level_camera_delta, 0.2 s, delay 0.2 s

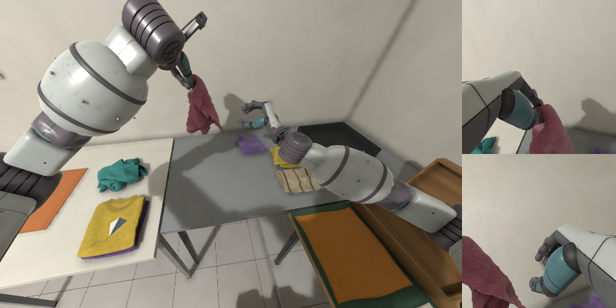R 55 311 583, -80 31 52, 33 -51 80, 38, tips 21 29 153, 30 87 155, 5 88 154. L -146 177 576, 25 84 47, 64 22 -74, 0, tips 21 -52 153, 32 -68 156, 6 -54 151. Base. Head -10 42. Camera 1414, 0 67 74, 100 0 0

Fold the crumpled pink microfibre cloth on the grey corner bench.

R490504497499501501499t500500500 L500490500t505465483i496528487m501504497 B500500500 E500500
